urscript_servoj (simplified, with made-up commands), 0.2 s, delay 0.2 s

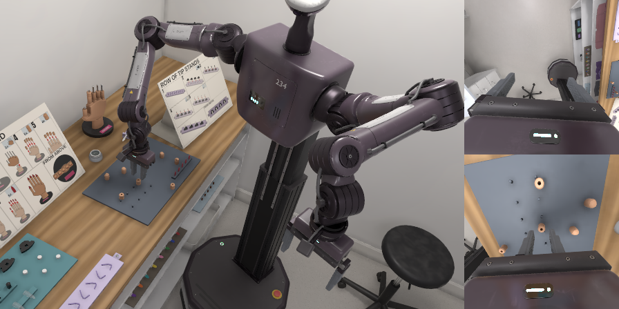R joints 55 71 -97 105 -53 -20 -79, 338 -339 903, 0 0 -100, 28 -96 0, 30. L joints -21 137 18 92 -77 43 114, 472 412 1324, 0 0 -100, 0 -100 0, 110. Torso joints 919. Base. Camera 1032 569 2064, -60 -44 -66, -69 71 15
right: servoj([0.9583, 1.2442, -1.6876, 1.8311, -0.9197, -0.3500, -1.3715])
right: rq_move(185)
left: servoj([-0.3701, 2.3981, 0.3196, 1.5996, -1.3399, 0.7507, 1.9871])
left: rq_move(0)
set_torso([0.919])
set_base([0.000, 0.000, 0.0000])

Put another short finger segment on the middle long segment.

right: servoj([0.9329, 1.2167, -1.6971, 1.7903, -0.8818, -0.3518, -1.3910])
left: servoj([-0.3709, 2.3986, 0.3198, 1.5990, -1.3397, 0.7510, 1.9871])
